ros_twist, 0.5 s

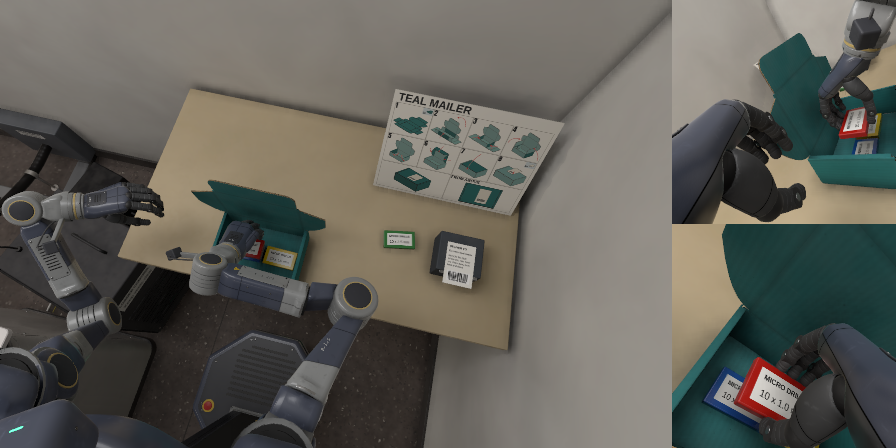R 456 38 945, 2 0 -100, 100 1 2, 47, tips 14 12 124, 21 74 125, 5 75 125, -13 75 122, -28 71 109. L 450 244 1042, 12 -51 -85, -51 71 -49, 35, tips 15 -21 124, 21 -72 125, 4 -72 125, -13 -73 122, -27 -75 109. Base. Camera 263 -257 1883, 31 7 -95, 23 -97 0

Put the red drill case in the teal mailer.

right_twist: {linear: {x: 0.011, y: 0.029, z: -0.116}, angular: {x: 0.00, y: 0.00, z: -0.01}}
right_gripper: {position: 0.032}
right_thumb: {thumb_x: 0.000, thumb_y: -0.004, thumb_z: 0.001}
right_index: {index_x: 0.000, index_y: 0.000, index_z: 0.000}
right_middle: {middle_x: 0.000, middle_y: 0.000, middle_z: 0.000}
right_ring: {ring_x: 0.000, ring_y: 0.000, ring_z: 0.000}
right_little: {little_x: 0.000, little_y: 0.000, little_z: 0.000}
left_twist: {linear: {x: 0.000, y: 0.000, z: 0.000}, angular: {x: 0.00, y: 0.00, z: 0.00}}
left_gripper: {position: 0.036}
left_thumb: {thumb_x: 0.000, thumb_y: 0.000, thumb_z: 0.000}
left_index: {index_x: 0.000, index_y: 0.000, index_z: 0.000}
left_middle: {middle_x: 0.000, middle_y: 0.000, middle_z: 0.000}
left_ring: {ring_x: 0.000, ring_y: 0.000, ring_z: 0.000}
left_little: {little_x: 0.000, little_y: 0.000, little_z: 0.000}
cmd_vel: {linear: {x: 0.000, y: 0.000}, angular: {z: 0.000}}
